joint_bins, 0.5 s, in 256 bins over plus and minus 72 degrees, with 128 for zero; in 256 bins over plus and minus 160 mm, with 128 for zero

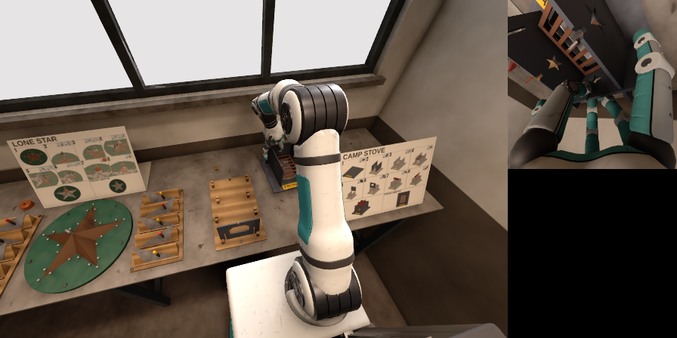R joints 2 33 90 -27 59 13, 648 -116 127, 0 -39 -92, 100 0 0, 3, tips 0 -9 146, 90 -29 145, 6 7 147, -7 8 144, -89 -29 145. Torso joints 628. Base. Camera 18 169 750, 63 -15 -76, -23 -97 0

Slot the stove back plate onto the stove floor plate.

128 128 128 128 128 128 25 128 121 128 134 126 125 132 134 128 124 133 129 122 126 125 128 128 128 128
